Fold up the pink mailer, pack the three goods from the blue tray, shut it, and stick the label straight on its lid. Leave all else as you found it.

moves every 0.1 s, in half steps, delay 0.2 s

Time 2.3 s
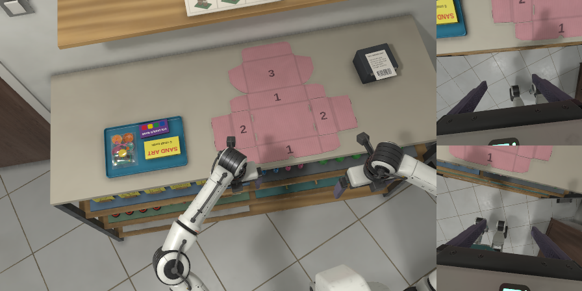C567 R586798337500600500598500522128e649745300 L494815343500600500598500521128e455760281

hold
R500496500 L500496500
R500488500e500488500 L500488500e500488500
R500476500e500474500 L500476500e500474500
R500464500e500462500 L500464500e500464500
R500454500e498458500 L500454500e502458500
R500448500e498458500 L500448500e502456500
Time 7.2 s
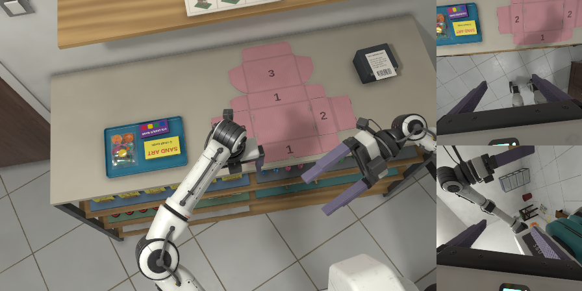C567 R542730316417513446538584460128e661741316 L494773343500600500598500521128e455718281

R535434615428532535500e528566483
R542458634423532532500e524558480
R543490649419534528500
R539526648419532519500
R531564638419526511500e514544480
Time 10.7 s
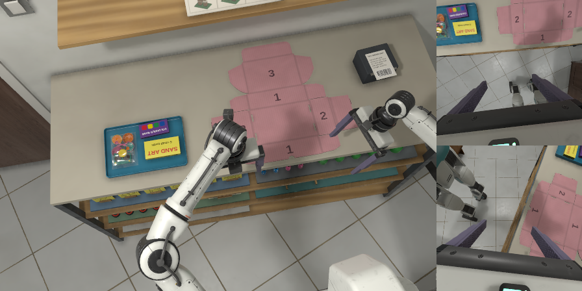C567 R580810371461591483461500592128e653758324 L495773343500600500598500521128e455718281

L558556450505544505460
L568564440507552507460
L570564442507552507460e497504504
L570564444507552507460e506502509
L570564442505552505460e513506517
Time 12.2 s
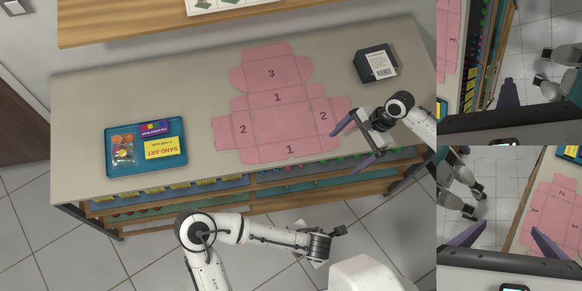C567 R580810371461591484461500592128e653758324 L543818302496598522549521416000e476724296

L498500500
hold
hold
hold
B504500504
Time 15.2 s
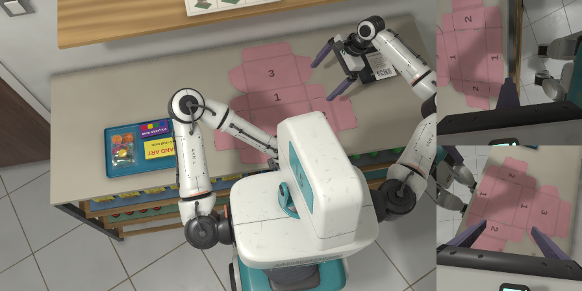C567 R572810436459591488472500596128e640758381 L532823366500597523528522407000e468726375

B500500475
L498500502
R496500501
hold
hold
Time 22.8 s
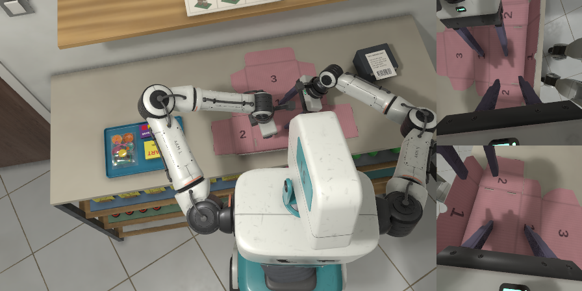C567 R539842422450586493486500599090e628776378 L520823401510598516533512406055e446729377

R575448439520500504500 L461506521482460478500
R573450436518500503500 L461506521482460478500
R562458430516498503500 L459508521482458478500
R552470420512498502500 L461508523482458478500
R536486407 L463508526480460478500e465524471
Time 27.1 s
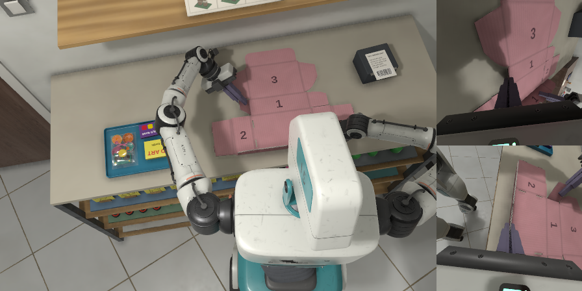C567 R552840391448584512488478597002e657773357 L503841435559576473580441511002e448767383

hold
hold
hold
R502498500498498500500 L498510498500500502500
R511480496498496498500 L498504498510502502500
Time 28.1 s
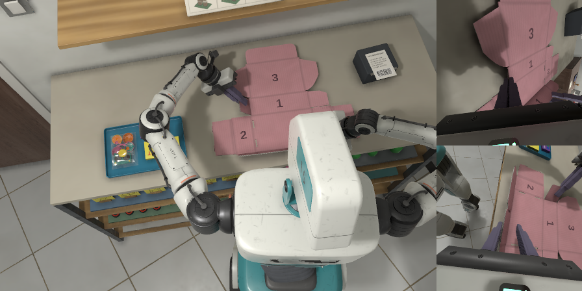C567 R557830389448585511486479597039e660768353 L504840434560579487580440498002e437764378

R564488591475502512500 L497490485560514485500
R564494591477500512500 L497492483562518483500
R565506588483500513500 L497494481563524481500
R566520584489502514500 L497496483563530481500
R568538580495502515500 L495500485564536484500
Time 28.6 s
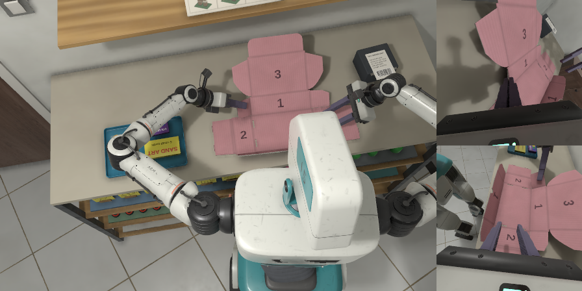C567 R575825410440580496488496599043e662767352 L503836430572566521567440457002e415767359

R566548571499500514500 L494502487566540486500e495554464
R540534544500500508500 L494502487565542490500e506556479
R513512517502502502500 L496502487562546495500e517562487
R502502502 L499504486561546501500e524554502
L499506486562544508500
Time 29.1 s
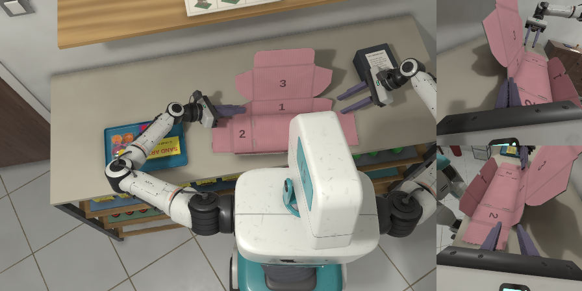C567 R589833426430571492488499599043e655774359 L502836426589539523536472411002e411782346

R502502500 L501508486561540513500
L503508484558536517500
L503508484557530521500
L503508486555526523500
L502508488552522524500
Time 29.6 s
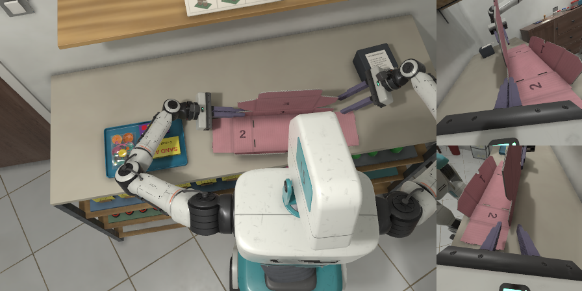C567 R589833426431572494489498599043e655774358 L502836422593535509499527404002e416791347

L502508488552518524500e484482489
Re500492502 L502506488551516522500e481482482
L502506490540512516500e485488483
L500502500502500500500
R500502502 L498496510466490485500
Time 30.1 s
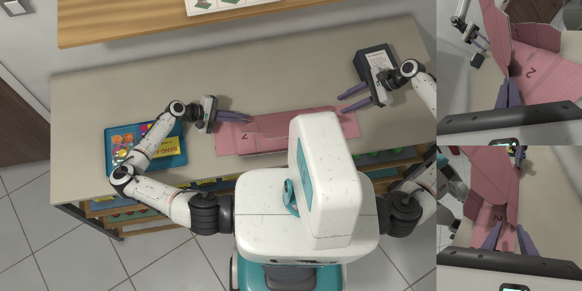C567 R589833426431572494489498599043e655774359 L503838418587548512473566430002e413789344

R499510516 L497494516447482480500
R497520528 L497494516441476479500
R494524533 L497496516441472481500
R494520531 L497496516444470483500
R498512520 L497498514449472488500e498492502
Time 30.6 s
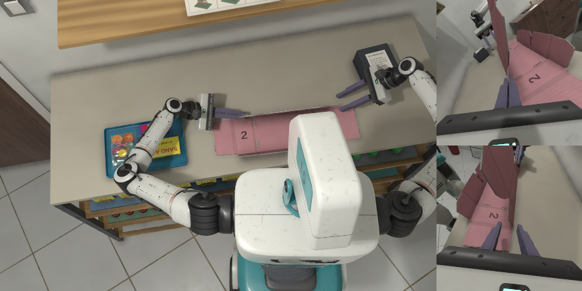C567 R589836430431572493489498599043e653775361 L502837421592539508492537407002e416791347

L498498512457476492500e496488501
L499498508474486495500
hold
hold
hold
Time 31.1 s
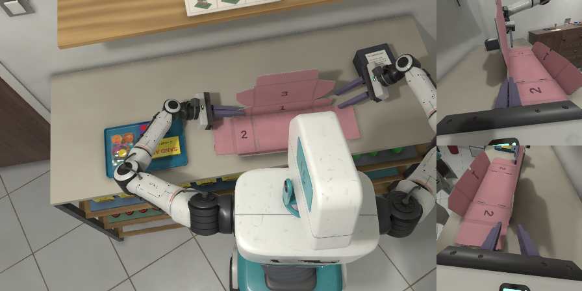C567 R588838433431572494489498599043e648776365 L502836424593535513514500401002e416790347

hold
L500500498
L501500496
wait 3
R457496492
R412492483500502500500
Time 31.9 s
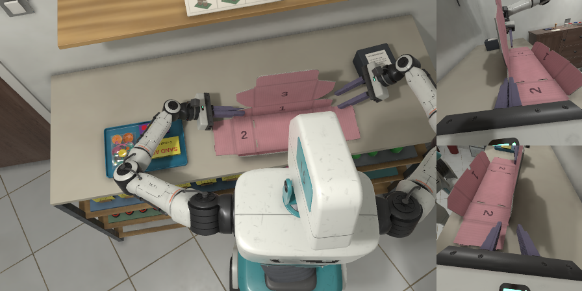C567 R588838433431572494489498599043e648776365 L502836423593535513513501401002e415790347

R394494482499502504500e488502512
R399498485498500512500
R410500489496500534500 L502500500
R428500493494500552460
R464500497497500540460
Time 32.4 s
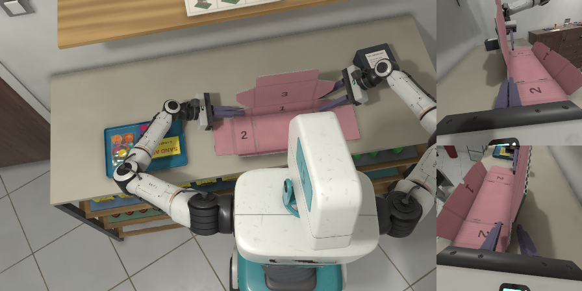C567 R568837430428569493489498599043e646777367 L502836423593535513513501401002e415790347

R490500500499500516460
hold
R498500500500500500469
R500500500
hold
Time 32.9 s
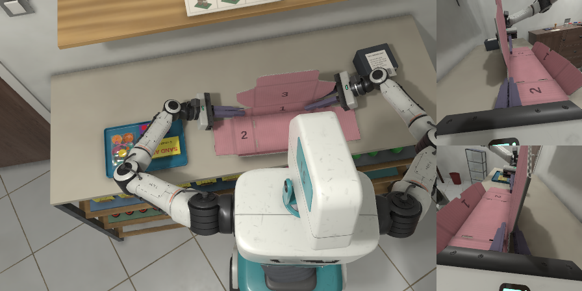C567 R558837429413548492490498599009e642787366 L502836423593535513513501401002e416790347

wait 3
L500500500500498500540
L500500500500498500540
L500500500498500500540
L500500500498500498540
L500500500500500498540
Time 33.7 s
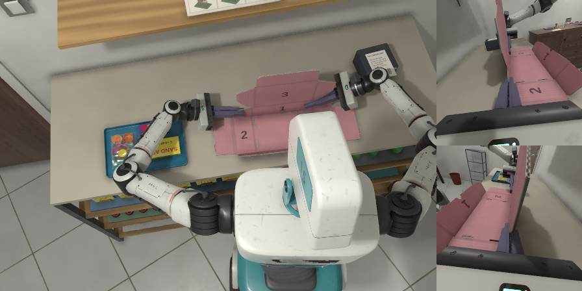C567 R558837429413548492490499599002e641787366 L502836423593535514514501401002e415790347

L500500500500500500520
L500500500
hold
L496502497500502510500
R500502502500502498500 L493504497498504524500
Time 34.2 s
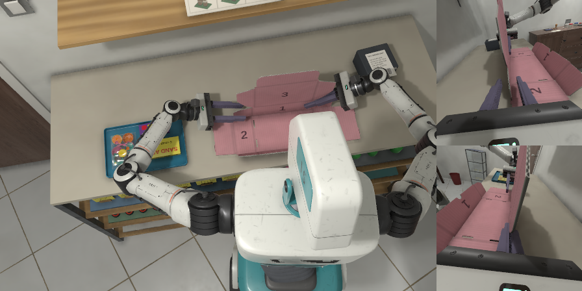C567 R558837429413548492490498599002e642787366 L502836423593535513514500401042e415790347

R501500504 L488504498496504534500
R503500507500504500500 L488506500497506540500
R502500509 L487506502497508540500
R502500509502504500500 L485504503497506538500
R502500509502504498500 L495504493498506530500
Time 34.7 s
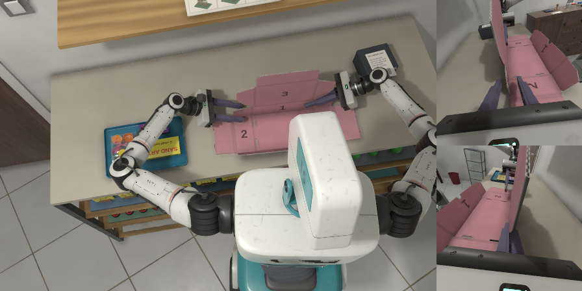C567 R558837430413548493491499600002e642787366 L500837423583556509510501401045e414783350

R504502509500504498500 L516502470e497480506
R502502509500504500500 L534502462499504504500
R502502509500506500500 L548500462500504500500
R502502511 L564500475500502488500
R502504511502506498500 L574500494502494466500
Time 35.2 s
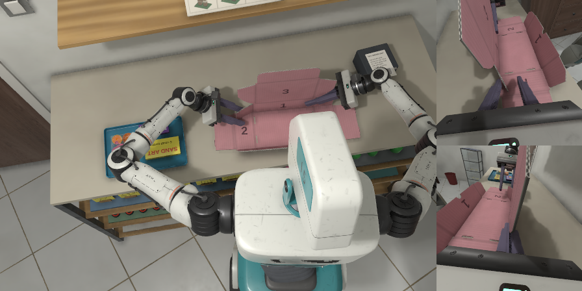C567 R559837432413548495494499600002e641788366 L502838418569572505505502400045e414777353

R500504510502506498500 L570500515504486456500
R502504509500506500500 L559500532505480464500
R502504511500506500500 L546500547504478478500
R502504509502506500500 L529500562502480490500e522514523
R501504506 L514498558501486496500
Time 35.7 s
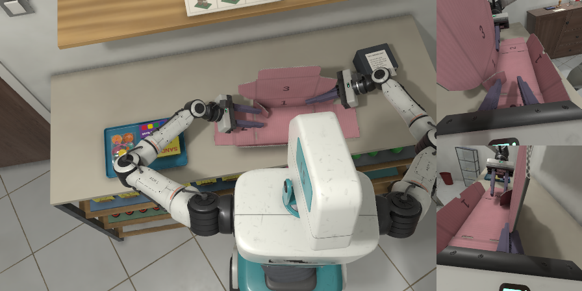C567 R560837434412548499498499600002e642788366 L519838418584552513514502401045e417787352

R501504504500502500500 L504498533
L486500497499504506500
L461500460497516516500
L433502447497526528500
L409502456496530544500
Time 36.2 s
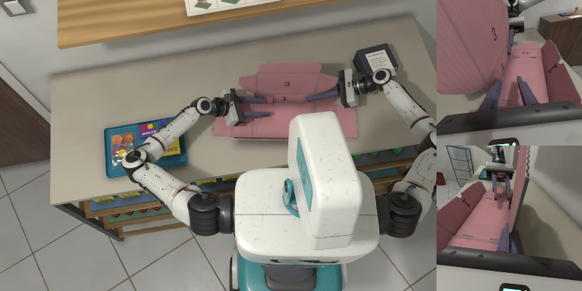C567 R560837437412548503503498600002e643788365 L523838428585549520522502403045e421788356

L392500459494526544500e474440495
L381494451493518527500
L393494433495510513500
L420496418
L451496403500502500525
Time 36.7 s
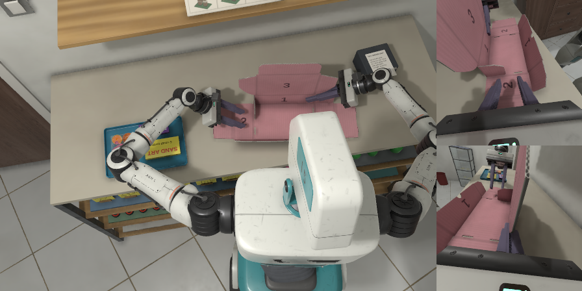C567 R560837436412548502502498600002e642788365 L498837415568573501500501400045e412775352

L478498392504502499500
L503502389508502501500
L524504393508500501500
L545506421506500499500
L562506465508502500500
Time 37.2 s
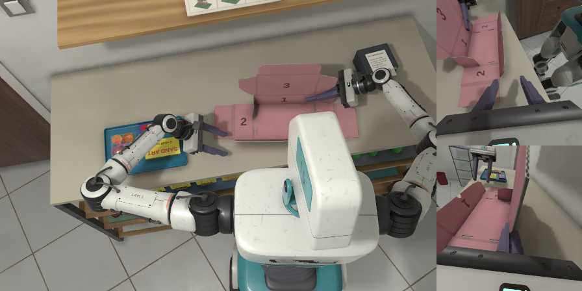C567 R560837436413548502501498600002e642788365 L486837388567574503499505400070e401766327

L558506515510502500500
L541504561513500498500
L535502582518500499500e516530558
L544500580524500501500
L556496557524500501500
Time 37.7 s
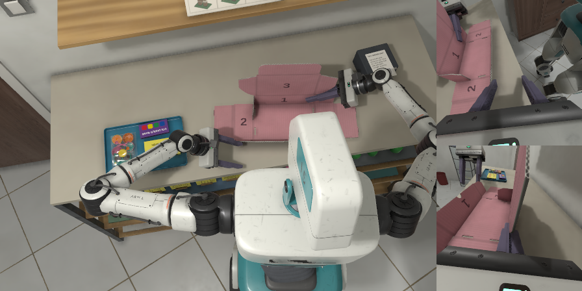C567 R560837436412548502501498600002e642788365 L499838384567574510499514401070e401768328

L568496529522500500500
L570494507516500499460
L565500492506500499460
L550502495502500498460
L531498506500500500460
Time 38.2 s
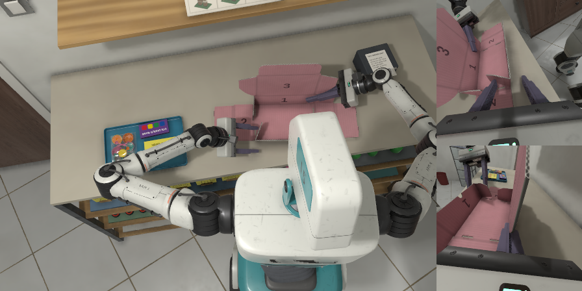C567 R560837436413548502501498600002e642788365 L515837396567570524498533406070e407775341

L514494511500500500465
hold
L500500502500500500510
hold
hold
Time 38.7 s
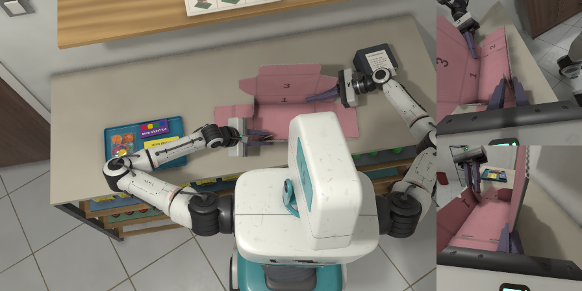C567 R560837436413548502501498600002e642788365 L522837397567570524499534406011e411779347

hold
L500500500
hold
L489498504
L466498510
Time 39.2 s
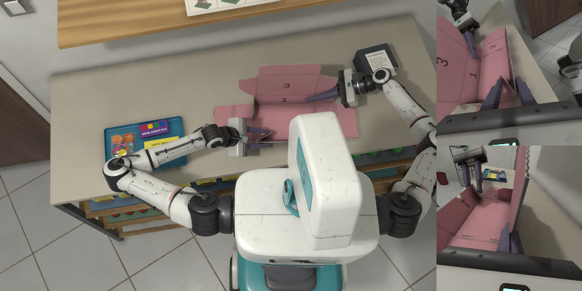C567 R560837436413548502501498600002e642788365 L522837397567570525499534406040e411779347

L438496515
L413494516
L422494514
L462498507
hold
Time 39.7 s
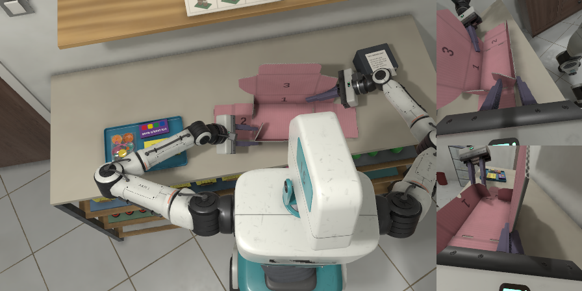C567 R560837436413548502502498600002e642788365 L510836399567570525499534406040e405773339

hold
L500500500
hold
hold
L456492508477500506540
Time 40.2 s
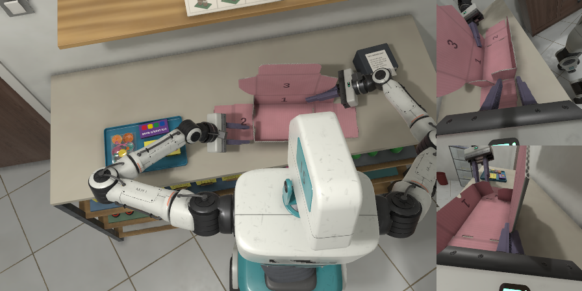C567 R560837436413548502501498600002e642788365 L505836400567570524499534406040e404772336

L414480514455498510540
L398476513454498508540
L395484509462498507540
R502504500501500506500e500500500 L389500504477500504540e496484491
R504502499500500512500e498508498 L392520502492500500540
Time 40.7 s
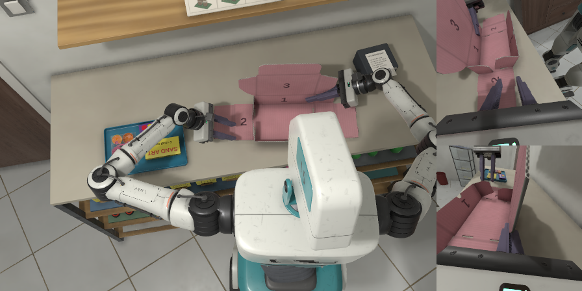C567 R560837436413548502501498600002e642788365 L490833403563577507499510401041e404769337

R506502499500500512500 L420556501498500502540
R504502499500500512500 L461582501500500502524
L514560501
L553522500
L571502501
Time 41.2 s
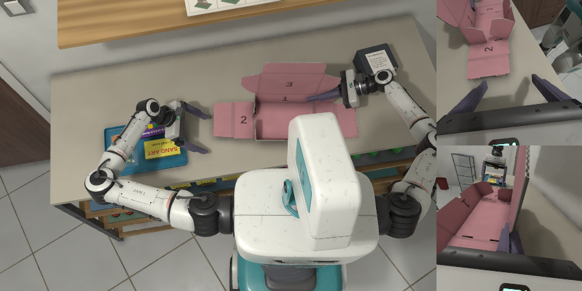C567 R561836436409542502502498600002e642789365 L467842403562578499499500400126e403769335

L575498502
R496508497500500500500 L579496501
R489506496500500498500 L576496498
R488506498499500494500 L565486498503498505500e511498527
R486508497499498494500 L560482495504494511500
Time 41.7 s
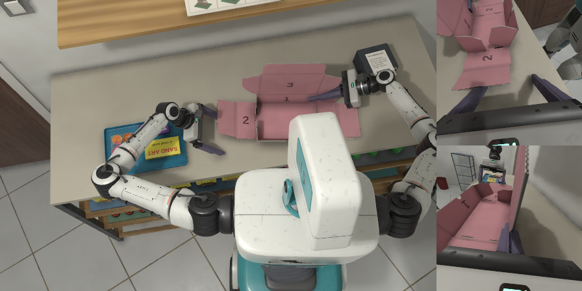C567 R562837437410544502502498600003e642789365 L484845404561579500500500400126e406773341

L570472497508490514500
R483510495499502494500 L568472495509484516500
L564474496511476516500
L558476503512472514500
L546478527510478514500
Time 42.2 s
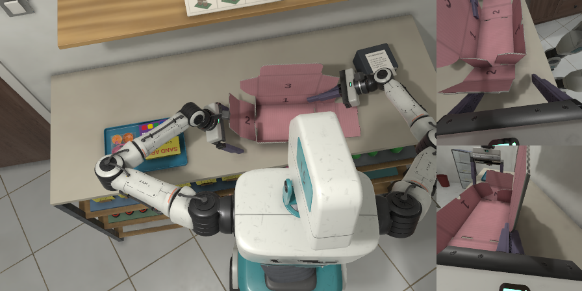C567 R561837436411546501501498600003e642788366 L499839403550585513512508401126e408771346

L533478551510488514500
L523474559515498517500
L517472550519506518500
L514474531517512516500
L518478514516518513500
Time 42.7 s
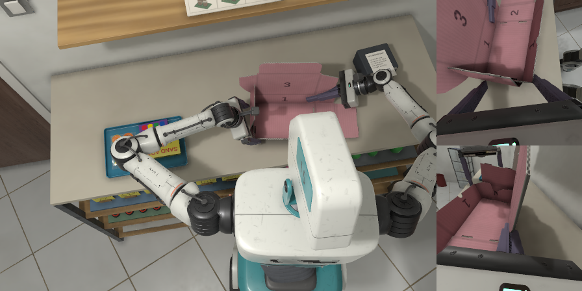C567 R561837437412547503503498600002e643788365 L510833411533589530526522406127e418772361

L528488505506522509500
L538498503495524507500e531486532
L544508506484522511500
L546514507475516514500
L544524504472508517500
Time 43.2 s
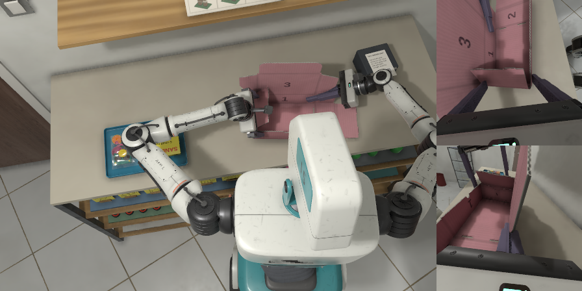C567 R561837437412547504503498600002e643788365 L517829415528590532508531405127e426769370

L536530503472500519500
L527542499476498522500
L515552495479498523500
L501556492487498524500
L489554494493498525500
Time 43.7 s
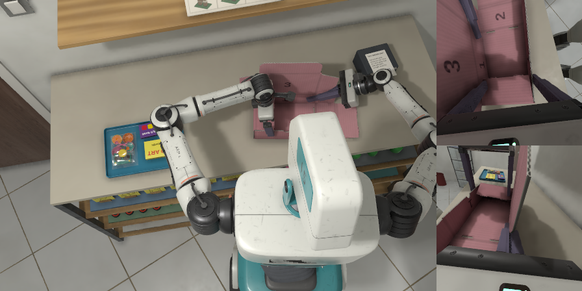C567 R561837437412548503503498600002e643787365 L527834416513599508499509400127e448767383

R496504497 L478542496
L468524498499500506500
L455510500
R502504498500498498500 L445502502500498500500
L443496501
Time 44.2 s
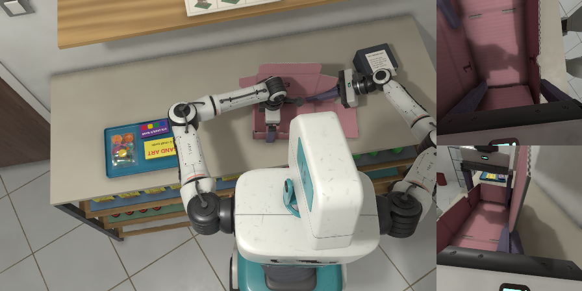C567 R560838436412548503502498600002e643787365 L524846414497600502498502400126e457771386

L449496501
L457498502e468490488
L467502502
L483506503
L499508504
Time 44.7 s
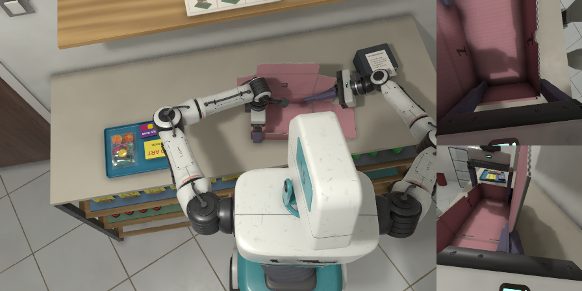C567 R558837436412547503502498600002e642788366 L513845414498600502496502400126e446770382

L520506502
L536496501500492502500
L534464502508492500500
L517432505519490497500
L501422504523490496500
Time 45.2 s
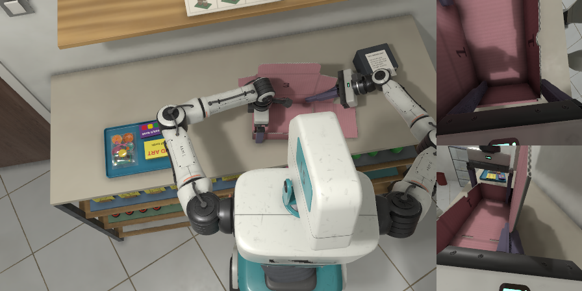C567 R560838436412548503502498600002e642787365 L517845415497600502498502400126e450770384

L489432504521490496500e473460493
L477462504513494496500
L467494502
L473518501
L488530500498500502500
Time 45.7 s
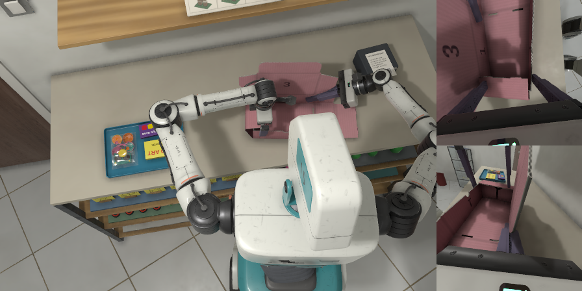C567 R560838436412548503503498600002e643788365 L517829415499598520506520402127e445762383

L496528499493502503500
L496526499487504502500
hold
L498528500
hold
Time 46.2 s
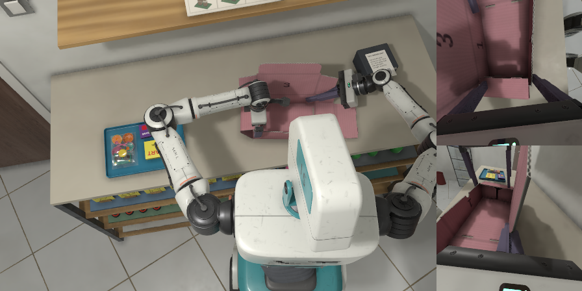C567 R560838436412548504503497600002e643788365 L513832415499598518505518402126e442763381

hold
hold
hold
hold
hold
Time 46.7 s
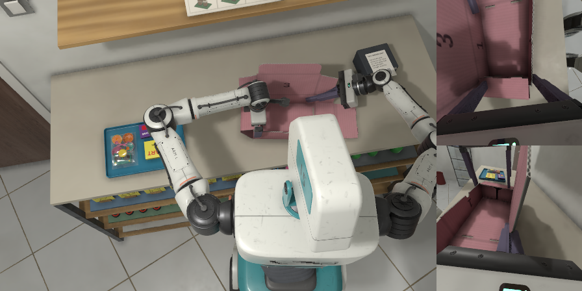C567 R560838436412548504503497600002e643788365 L513832415500598519504519402126e442763381

L504520501488502500500
L512514500488506498500
L526512501487508493500
L539510499485508491500
L547512497486510489500
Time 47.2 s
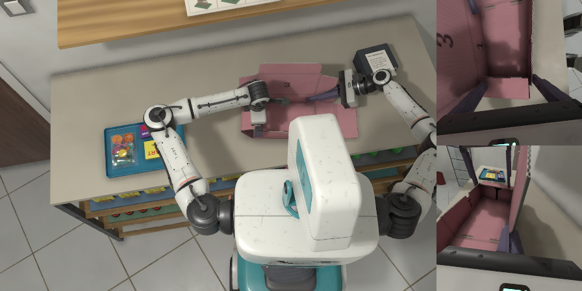C567 R561838437412548504503497600002e643788365 L514832416501598519503518402126e442763381

L548516495488510490500
L542522496487508492500
L536526495487506492500
L527528495
hold
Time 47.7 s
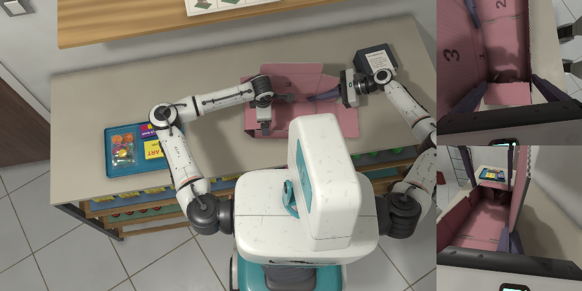C567 R562838437413548504503497600002e643788365 L521831416507599514501514401127e446765383

hold
L516526493
hold
hold
hold
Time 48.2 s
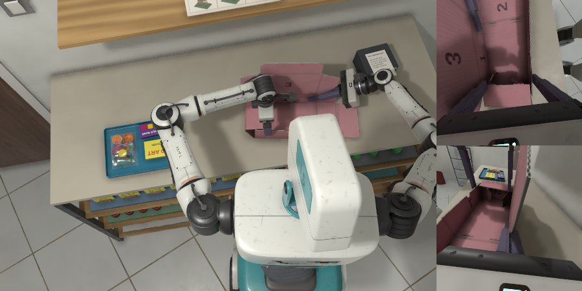C567 R562838437413548504503497600002e643788365 L523831417508599514502514401127e447765383

L504502491493508497500
L496478489498508500500
L486450487500504502500
L481432484e483458495
L453438481498502502500
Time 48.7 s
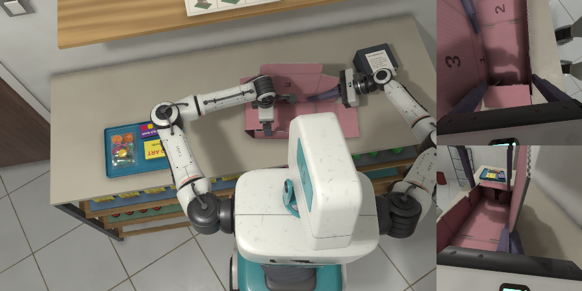C567 R561838437412548503502498600002e643788365 L523830415508599515500515401126e446764383

L430452481
L450472486
L483492495
hold
hold
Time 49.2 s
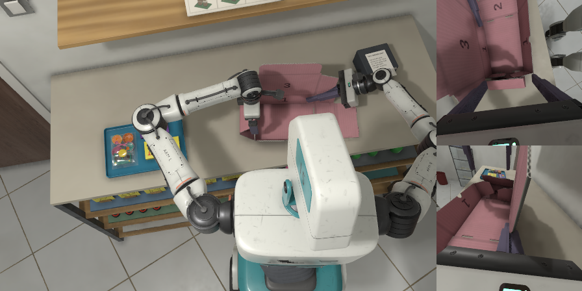C567 R560838436412548502501498600002e643788365 L511815411507599515499515401126e435757378

hold
hold
L500502502
hold
L500502502
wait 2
